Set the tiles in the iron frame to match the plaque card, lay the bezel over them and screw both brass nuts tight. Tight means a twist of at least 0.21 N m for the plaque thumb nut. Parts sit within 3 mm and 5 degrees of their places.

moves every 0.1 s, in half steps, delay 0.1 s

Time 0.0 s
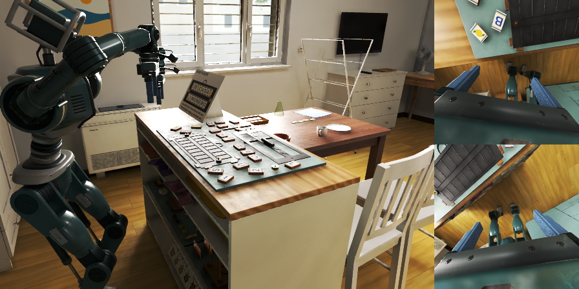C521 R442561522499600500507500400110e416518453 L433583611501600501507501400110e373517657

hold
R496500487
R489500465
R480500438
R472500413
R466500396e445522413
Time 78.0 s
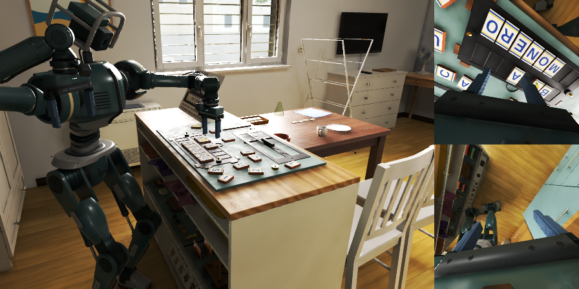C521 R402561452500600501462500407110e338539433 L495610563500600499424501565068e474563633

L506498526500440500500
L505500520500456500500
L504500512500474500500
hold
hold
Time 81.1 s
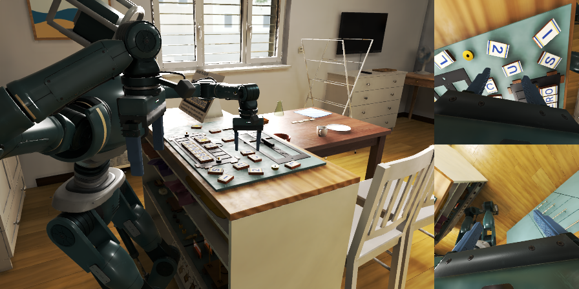C521 R469561383499600501487501401110e412539348 L530610519500600500400500503068e489564581

B519478512
B516481510
B513485508
B510489506
B507492504
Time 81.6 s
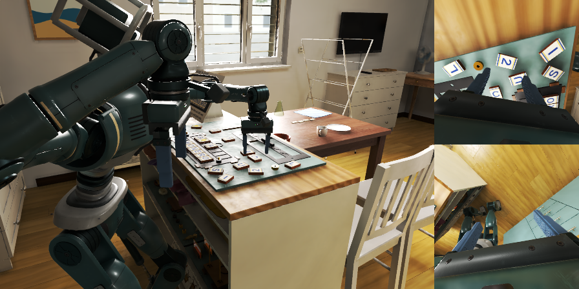C521 R482561373500600501492501400110e427539335 L537610512500600500400500498068e493564571

hold
hold
L498500501
hold
hold
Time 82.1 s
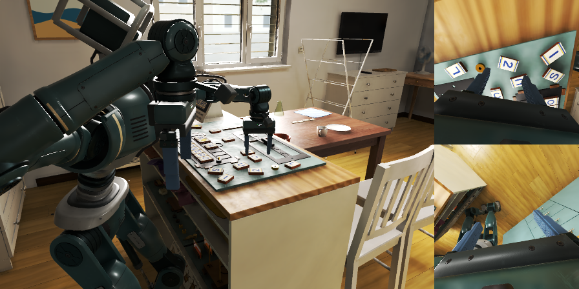C521 R483561373500600500492500400110e428539334 L538610511500600500400500498068e494564571

hold
hold
L497512499500502500500
L494526496500506500500
L495540498
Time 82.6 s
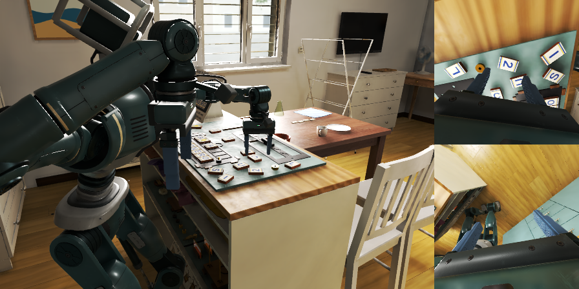C521 R484561372500600500492500400110e428539334 L538611511500600500400500498068e494564571

L497546499
L500542500
L499530498
L500516500
L500506500
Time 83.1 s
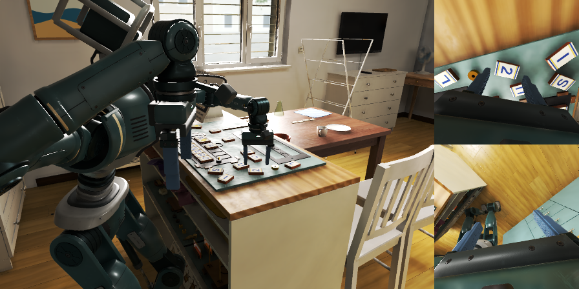C521 R484561372500600500492500400110e428539334 L537621511500600500400500500068e493569571

hold
hold
L500510500
L500522500
L500528500
L502524499
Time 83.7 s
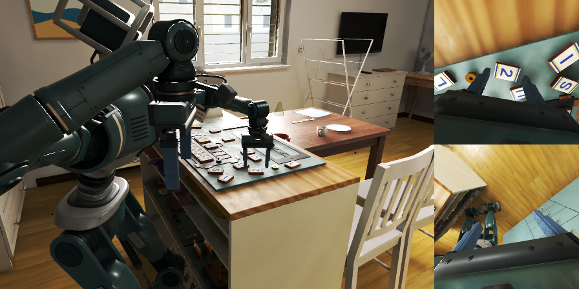C521 R484561372500600500492500400110e428539334 L537625511500600500400500500068e493570571

L500518500
L500512500502500499482
hold
hold
hold
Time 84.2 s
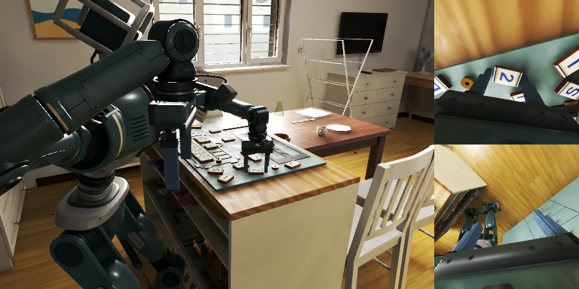C521 R484561372500600500492500400110e428539334 L537628511501600501400501500059e493572570

hold
L500500500
L500496500500502500493
L498478501500502500504
L496458509500506500500
L479450535500526500500
L460454563498548501500
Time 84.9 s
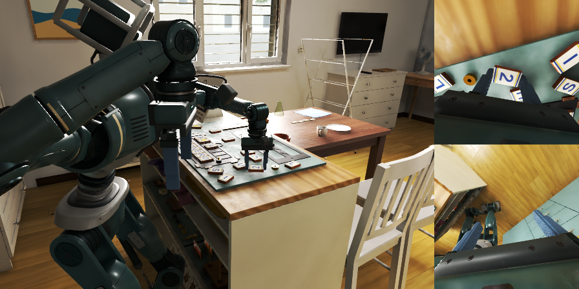C521 R484561372500600500492500400110e428539334 L536622512501600501400501505055e491568574

L447474587498566501500
L438492600501576502500
L434500605501582502500
L434500605500584500500
L435502606500584500500
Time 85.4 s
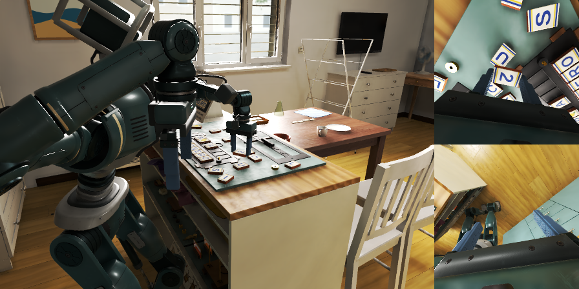C521 R484561372500600501492501400110e428539334 L520617536501600500424501565055e466563593

L436502604500582500500
L436500604501582502500
L434500605501582502500
L436500604500584500500
L437502606500584500500e384470505
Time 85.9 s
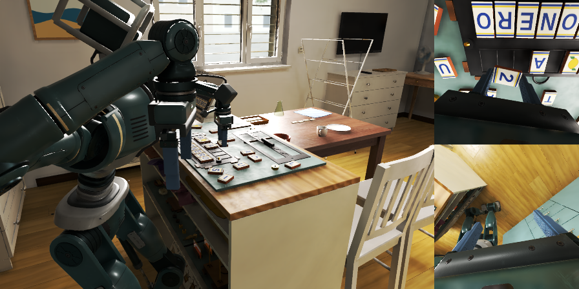C521 R484561372500600501492501400110e428539334 L502617564500600500489500599055e434554601

L437502606500584500500e390474495
L437502606500584500500e400476488
L437500606500582500500e415478482
L438500605500582500500e423482480
L441502597500576500500e436486480
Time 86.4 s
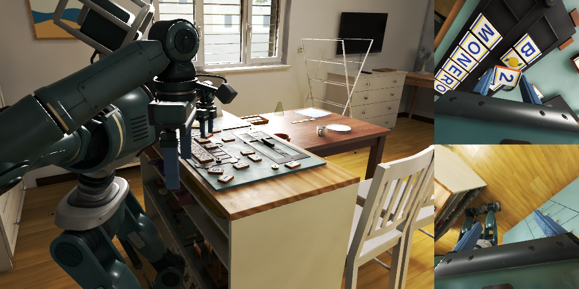C521 R484561372500600500492500400110e428539334 L484617592500600500561500579055e409548598

L448504584500568500500e456492484
L467516555502546499500
L485524528502524499500
L494520510
hold
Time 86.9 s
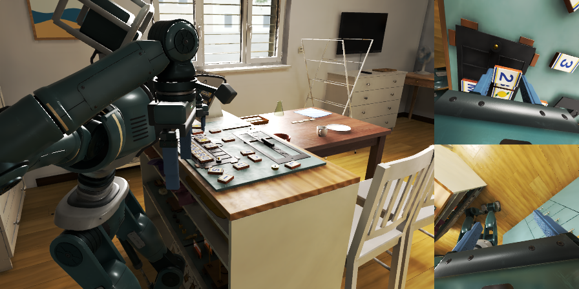C521 R484561372500600500492500400110e428539334 L474621608500600500588500548055e403547595

hold
hold
L504502507500502500500
L504504513
L504506512497502499500
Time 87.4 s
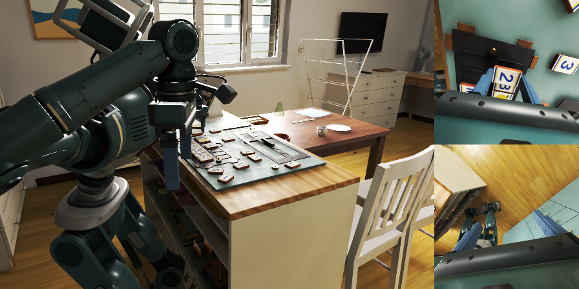C521 R484561372500600500492500400110e428539334 L474622609500600500589500546055e403547595

L501508506
L501512502
L501516502
L500516500
L500514500
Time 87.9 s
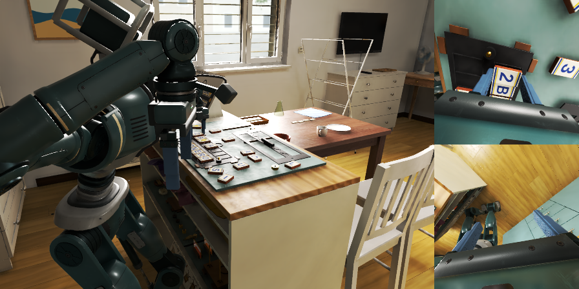C521 R484561372500600500492500400110e428539334 L474625610500600499589500546055e405548596

L500508500
hold
hold
L500502500500500500514
L500502500500500500511
hold
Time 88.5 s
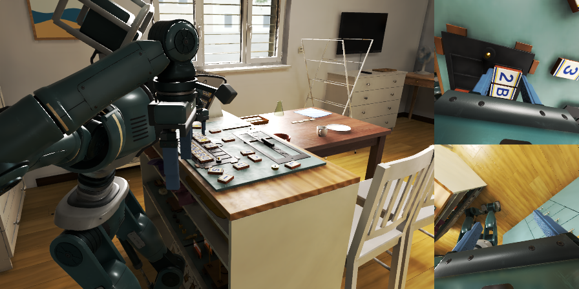C521 R484561372500600500492500400110e428539334 L474626610500600499589500546055e405548596

hold
L502496499
L501476497
L504458491500502500500
L517454462500508500500e500502500
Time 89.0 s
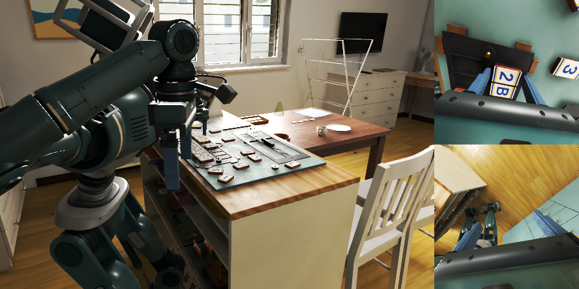C521 R484561372500600500492500400110e428539334 L474625610500600499589500545066e405547596

L533464428500514500505e514508506
L542478401500518500500e535506512
L543492389501520502500e547512517
L541498385500520500497
L540500384500520500500
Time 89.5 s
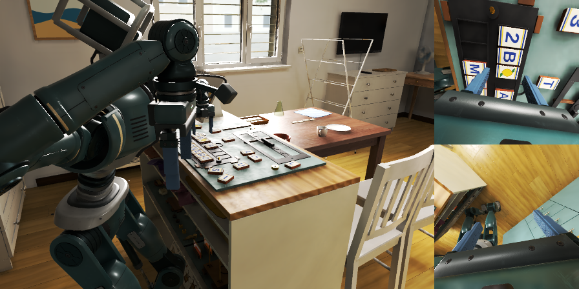C521 R484561372500600500492500400110e428539334 L483617591500600500594500534071e410549598

L535500382500522500500
L529500380500522500500
L526500382500520500500
L523500381500520500500
L521498380500522500500
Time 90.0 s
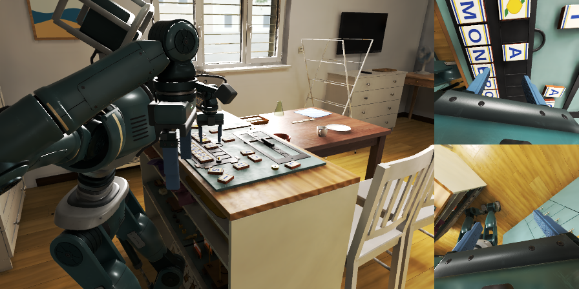C521 R484561372500600500492500400110e428539334 L493617559500600500599500515068e433554601

L516498380500522500500
L512498377500522500500
L509500379499520498500e624530449
L506502387499520498500e616522437
L501506403500518500500
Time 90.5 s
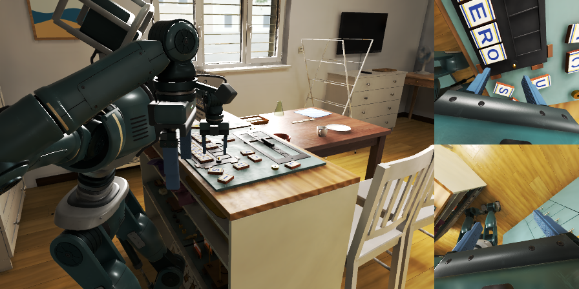C521 R484561372500600500492500400110e428539334 L499617523500600500600500494068e472564590

L499518436498510501500
L499528467498504501500
L499522489
hold
hold
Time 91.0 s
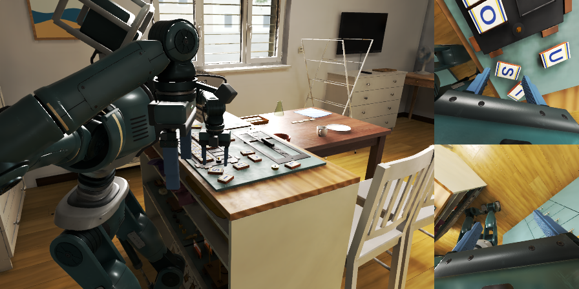C521 R484561372500600500492500400110e428539334 L499621511500600500599500487068e481568583

hold
L503510501
L503522501
L503528501
L503526501
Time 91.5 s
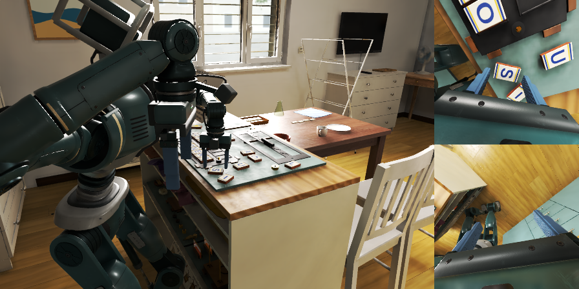C521 R484561372500600500492500400110e428539334 L499625512500600500599500487068e480570584

L502518499
L500510500500500500482
L500504500
L500502500
hold
